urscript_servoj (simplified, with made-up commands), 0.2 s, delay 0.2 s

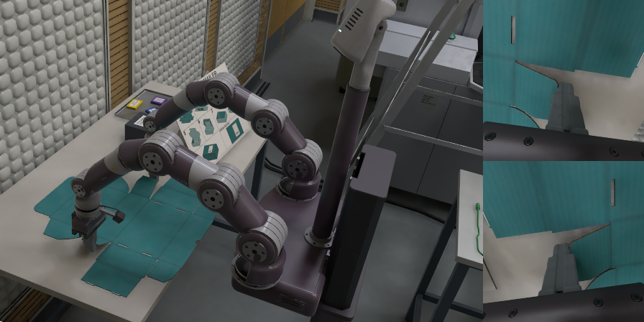R joints 0 47 13 76 0 44 1, 549 -188 36, 0 0 -100, 1 100 0, 0. L joints 0 47 14 74 0 44 1, 551 189 35, 0 1 -100, -1 100 1, 0. Torso joints 712. Base. Camera -132 1134 1125, 23 -80 -55, -93 -35 11
right: servoj([-0.0028, 0.8289, 0.2212, 1.3203, -0.0026, 0.7689, 0.0102])
right: rq_move(255)
left: servoj([-0.0029, 0.8257, 0.2476, 1.2884, -0.0076, 0.7748, 0.0179])
left: rq_move(255)
set_torso([0.712])
set_base([0.000, 0.000, 0.0000])

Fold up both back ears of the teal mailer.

right: servoj([-0.1106, 0.7913, 0.1911, 1.3104, 0.0006, 0.8501, 0.1141])
left: servoj([-0.1101, 0.7857, 0.2169, 1.2806, -0.0043, 0.8557, 0.1233])
set_base([0.000, 0.000, 0.0002])
